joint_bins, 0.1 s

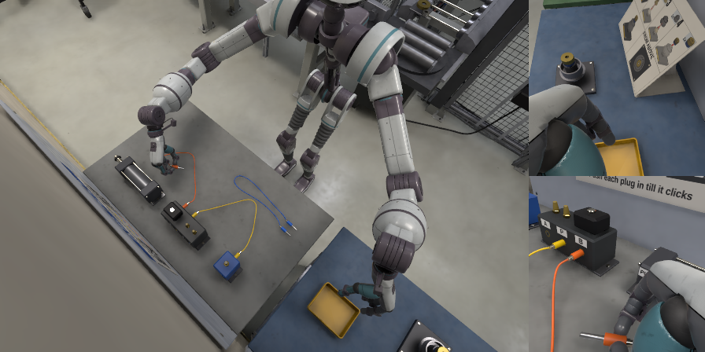R joints 54 41 -32 85 73 -64 5, 768 -237 892, -19 38 -91, 93 36 -4, 1, tips 24 41 133, 27 70 135, 9 56 78. L joints 61 49 -2 86 30 -111 101, 745 648 1149, 45 -31 -84, 14 -90 41, 50, tips 21 -10 153, 21 -106 155, 9 -55 93. Torso joints 515. Base. Camera 997 446 2110, -35 -26 -90, -67 74 5

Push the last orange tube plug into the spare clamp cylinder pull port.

126 130 129 134 119 128 148 0 128 128 128 128 128 128 128 128 128 128 128 128 128 128 128 128 107 128 128 128 128 128 128 128 128 128 128 128 128 128
